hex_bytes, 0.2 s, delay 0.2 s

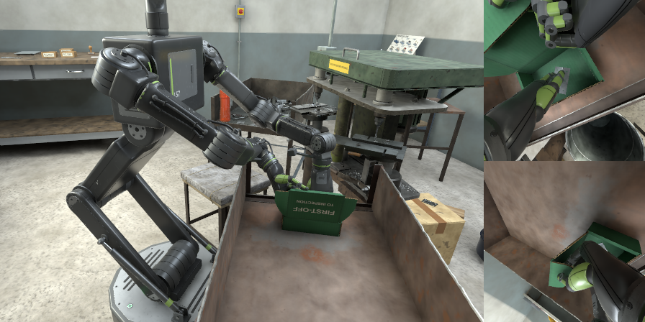R 201 487 850, 81 -8 -58, -4 98 -20, 0, tips 14 37 124, 17 47 124, 6 45 63, -10 43 56, -22 42 51. L 269 593 994, 4 85 53, 1 -53 85, 30, tips 55 -104 75, 26 -143 97, 4 -153 102, -17 -145 98, -40 -123 85. Base. Camera 1253, 1 41 91, 100 -2 0

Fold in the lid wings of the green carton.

7D87D97F37C5801870FFF800800800800800800800800800800800800800800800800800800800800800B89800800800800800800800800800800800800800800800800800800
